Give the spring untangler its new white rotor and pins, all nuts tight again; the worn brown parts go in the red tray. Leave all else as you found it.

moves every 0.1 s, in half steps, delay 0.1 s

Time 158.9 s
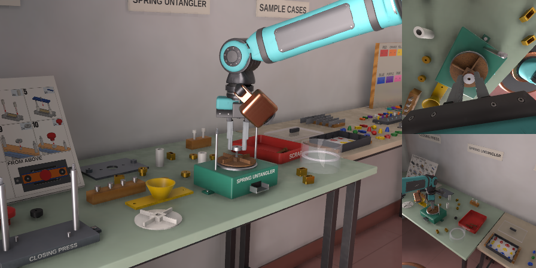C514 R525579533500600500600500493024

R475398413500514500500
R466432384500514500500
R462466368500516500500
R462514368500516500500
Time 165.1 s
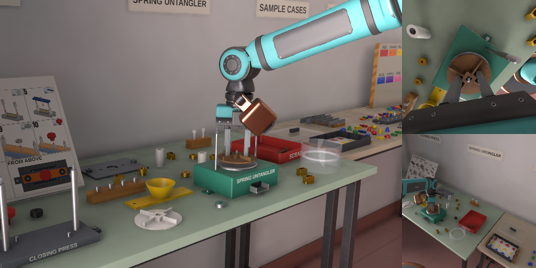C514 R525586533500600500600500493035

R504368509500504500500
R507394520
R517432548500504500500
R528462577500504500500
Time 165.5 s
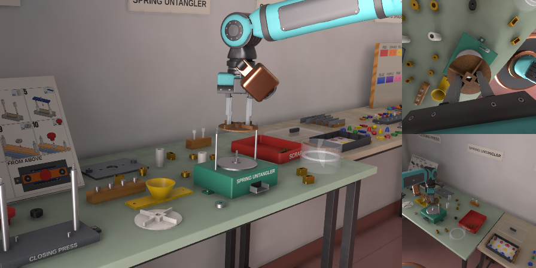C514 R525567534500600500600500492035

R536486610500506500500
R542498633500508498500
R547504646500508498500
R549508653502508499500
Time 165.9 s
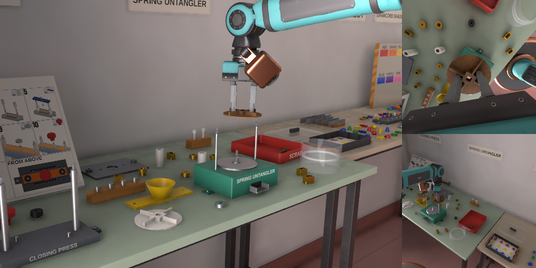C514 R529560548499600499599501489035

R551512656502508499500
R551518656502510499500
R549522653502510499500
R549528653502510500500
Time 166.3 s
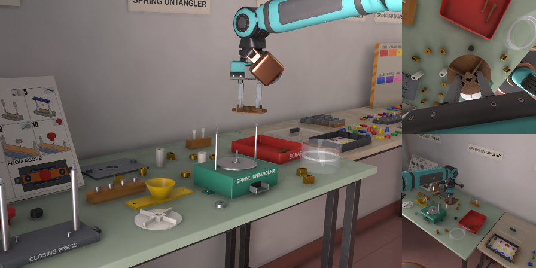C514 R536562571500600499599500485035

R548536651502510500500
R548546649502508500500
R546558644502508499500
R544572635502508499500
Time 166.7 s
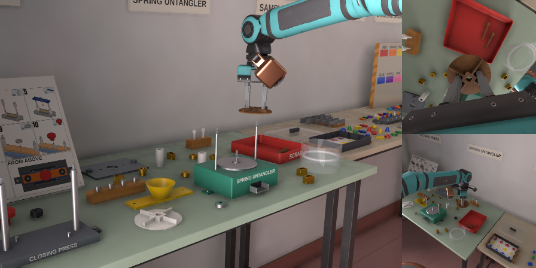C514 R543567593499600499598500480035

R537592619502508499500
R532606599
R521606570500504500500
R514594541500504500500
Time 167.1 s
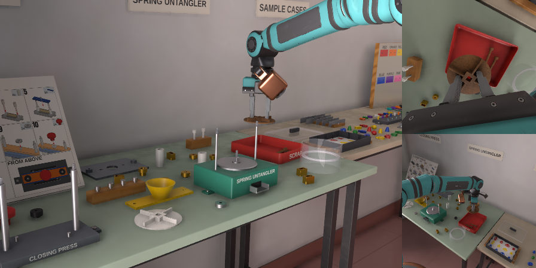C514 R548577610500600500597500477035

R506562518
hold
R502512500
hold
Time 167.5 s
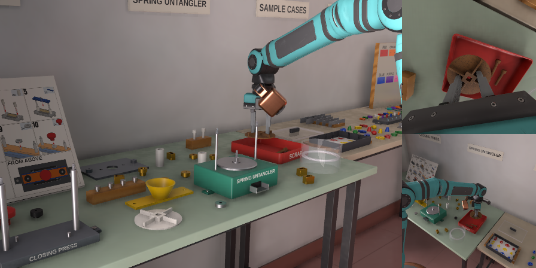C514 R551591618500600499597500475035

hold
hold
hold
hold
R499496498
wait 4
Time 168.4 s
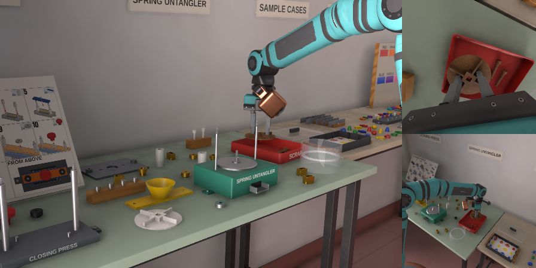C514 R551592618500600500597500475035

hold
R499514496
R497530495
R497546495500502500500
R499550498
R499548498
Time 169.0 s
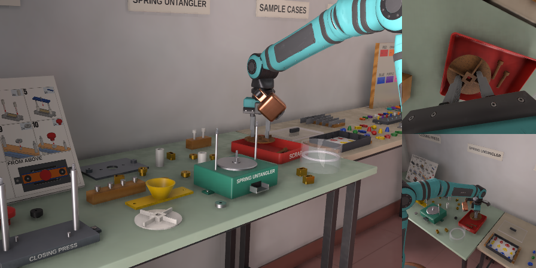C514 R550595617500600499597500475035

R500544498
R500530498
hold
hold
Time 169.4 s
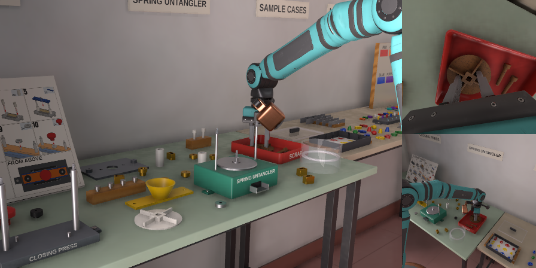C514 R550602617500600499597500474035

hold
hold
hold
R500498498500500500513
hold
